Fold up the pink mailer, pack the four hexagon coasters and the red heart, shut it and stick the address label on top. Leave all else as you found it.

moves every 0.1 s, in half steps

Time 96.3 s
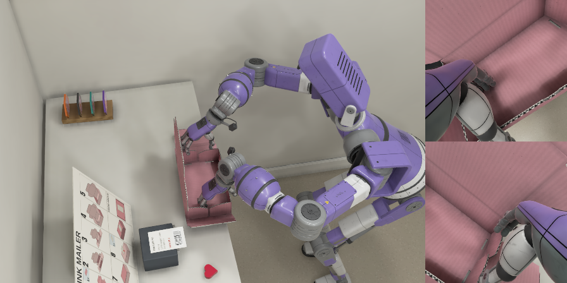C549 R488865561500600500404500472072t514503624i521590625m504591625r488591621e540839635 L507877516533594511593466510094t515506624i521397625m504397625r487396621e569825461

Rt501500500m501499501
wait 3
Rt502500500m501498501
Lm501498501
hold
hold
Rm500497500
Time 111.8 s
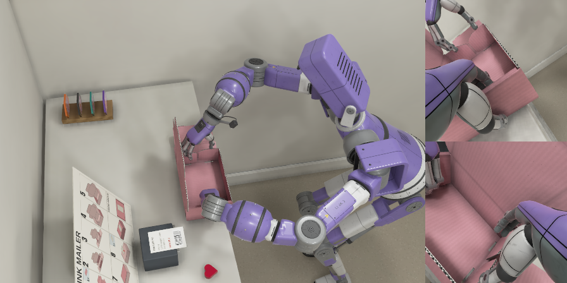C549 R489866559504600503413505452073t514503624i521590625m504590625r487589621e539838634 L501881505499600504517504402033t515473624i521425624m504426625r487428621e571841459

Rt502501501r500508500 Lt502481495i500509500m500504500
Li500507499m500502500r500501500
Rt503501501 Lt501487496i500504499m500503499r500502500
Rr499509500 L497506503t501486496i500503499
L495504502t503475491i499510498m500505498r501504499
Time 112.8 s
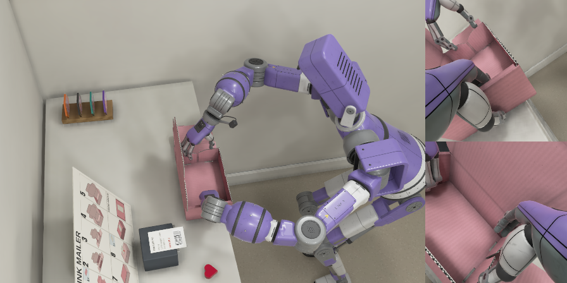C549 R489866559505600503413506452072t515503624i521590625m504590625r487591621e539838634 L500882504499600504517504401018t515466622i521432624m504432624r488433621e571841459

L498504499m500505499
L498502499
Rr500508500 L496502498r500503500
Lt503472487i499514496m500507498
Rr500507500 L498502499
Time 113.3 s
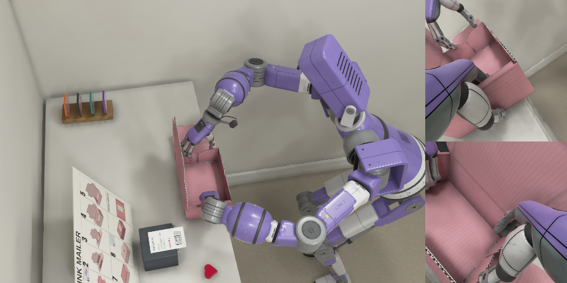C549 R489866559505600503413506452072t515503624i521590625m504590625r488593621e539838634 L501882503499600504517504401013t515462622i521434624m504434624r488434621e572841459

L499502497i499515496r500504499
Rr499506500 Lt504474488m501506499r500504499
Rt502501501r499505501 L496500498t504475488i500513496m501506499r500504499
L496500498t504475488i500513496r500502500
Li500514495m500507498r500502500
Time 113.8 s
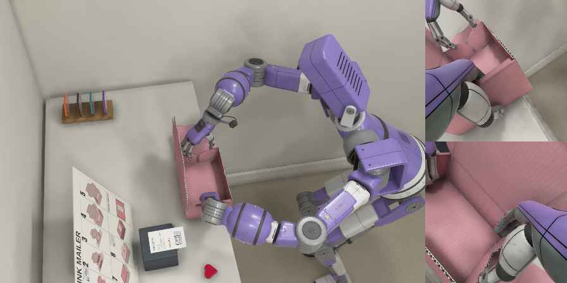C549 R489866559505600503413506452072t516503625i521590625m504590625r487593622e539838634 L501882502499600504517504401004t516457621i521438624m505438624r488438620e572841458

Rr500504500 L497502497t503476488
L498502495m500508497r500503499
hold
Rt501501500r499503500 L498502495t503476487i499516494r500504499
L499502493
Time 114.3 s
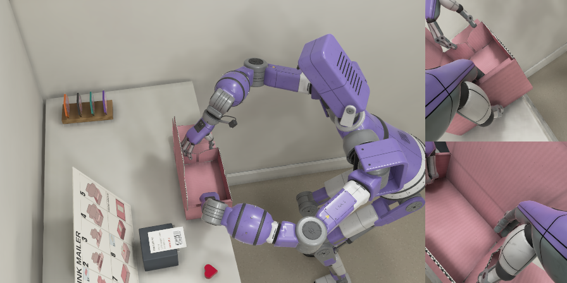C549 R489866559505600503413506452072t516503625i521590625m504590625r487593622e539838634 L501882502499600504516504401003t516456621i521437624m504437624r487437621e572841458

Rr499502500 L500502491
hold
Lt503477488m500510496
Rt500501500
Rr500501501
L497502492498498499500
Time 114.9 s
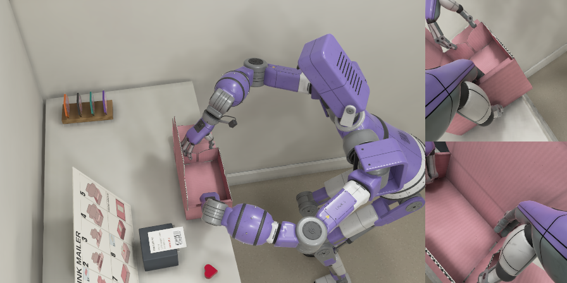C549 R489866559505600503413506452072t515503624i521590625m504590625r487592621e539838634 L501882502499600504516504401003t515455621i521437624m504437624r487437621e572841458

Rr501501501
hold
Rr501501501 Lt502477489r501505498
Rt501502500
Rr500500501
L499500493t501487494i499509497m500506498r500503499
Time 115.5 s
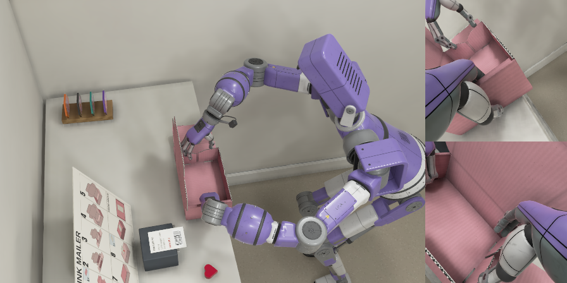C549 R489866559504600503413505452073t515503624i521590625m504590625r488592622e539838634 L501882502499600504516504401003t515455622i521437624m504437624r488437621e572841458

L498498495t500499499i500501500m500501500r500501500
L499496497t500501500i500499500m500499500r500499500
Rt501503500r500499500 L499492497t500502500i500499500m500499500r500499500
L497472497497500501500t500502500i500498500m500498500r500498500
L496440498494500504500t500502500i500498500m500498500r500498500e499462497
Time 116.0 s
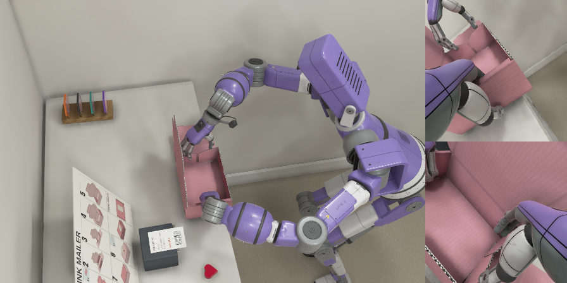C549 R488866559504600503413505452072t514503624i521590625m504590625r487591621e539838634 L501879501499600503517503401009t515458622i521434625m504434625r487434622e572840458

Rt502502501 L496418498494498504500t500514501i500492500m500492499r500494500
L499416497497500503500t500518502i500488500m500489499r500489499
L500438491t500517502i500491500m500492500r500493500
Rr501499501 L502468481498500499500t500511501i500497500m500498501r500497500
L501496477i500503501m500503501
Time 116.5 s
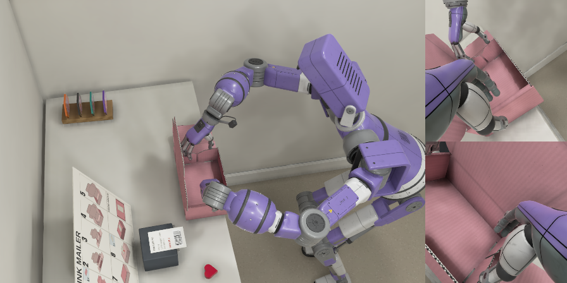C549 R488866559505600503413506452071t514505625i521590625m504590625r487592621e539838634 L501861499496600499517500401038t515477624i521423625m504424625r487425621e572830458

Rt502500500 L501514483i500504500
Rr500499502 L499522493t500502500i500503500
L498522499
Rt503500500r500498502 L498518499
Rt502499500 L498522499
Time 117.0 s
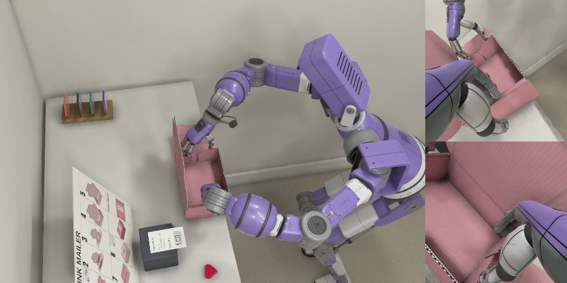C549 R489866559504600503413505452071t515505624i521590625m504590625r488592622e539838634 L501864497496600500517501401037t515480624i521428625m504427625r487426621e573832457

R504508506500500496500r500498501 L496526498
R514474519496500498500
R524452541490502502500 L498520495m500499500
R531456568483504510500t499499500r500500499 L500512496i500497502
R539476587477504514500 L499500497i500497502m501499500
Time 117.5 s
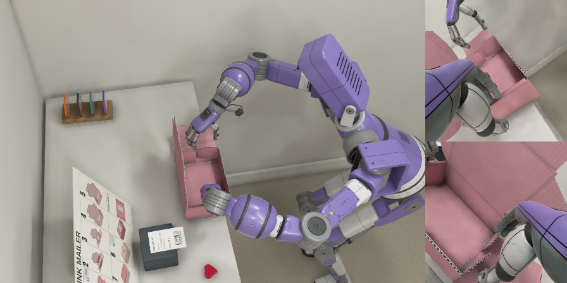C549 R494859567500600496412498453072t516503624i521590625m504590625r488590623e545837645 L501864497496600501517502401038t515480624i521427625m504427625r487426621e573832457

R540482594476504516500 L498482504m500499500e498484504
R537488586477504518500t499500500 L495468522500500500500e492476509
R531496570481504524500 L491462555508500501500i500501499
R522508551485506529500 L488466582513500499500
R514514534489508530500 L485466589515500500500
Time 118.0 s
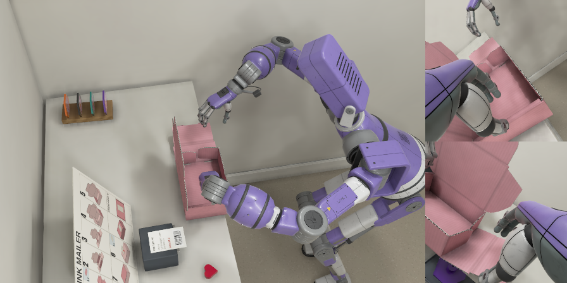C549 R502856587478595478413470460072t515503624i521590625m504590625r488590622e569840671 L500856508497600505517506402039t515480624i521426625m504426625r487426621e569829461

R510518526491508531500 L485466589515500500500m500501500
R510518522493506532500 L488466588515500500500e474492535
R508520521493506532500 L490472572513500499500e481494529
R506520520492508534500 L495486537e492494514
R507520518492508534500 Le498502504
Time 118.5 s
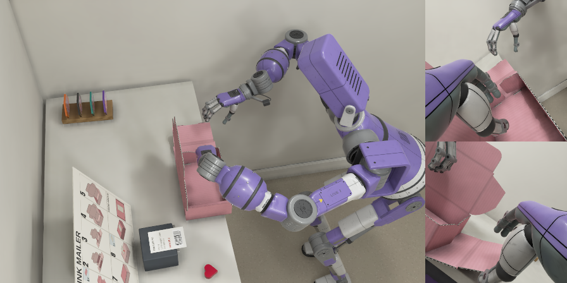C549 R503861593448581474425442469072t515503624i521590625m504591625r488591622e584839679 L497849528497599516517517403038t515480624i521427625m504427625r487426622e563827469

R507520518493508532500 L499502497502500501500
R507516514495506526500
R504508506
hold
hold
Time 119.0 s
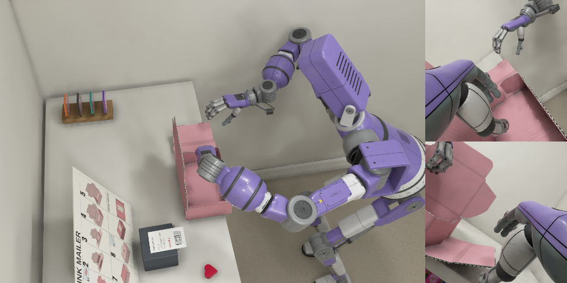C549 R504863596434570473435429474072t515503624i521590625m504591625r488591622e589838681 L497849528497598517517518403038t515480624i521427625m504427625r487426622e563828469

hold
R500500500499500502500
hold
R500500500500500500500 L504498502
hold
hold
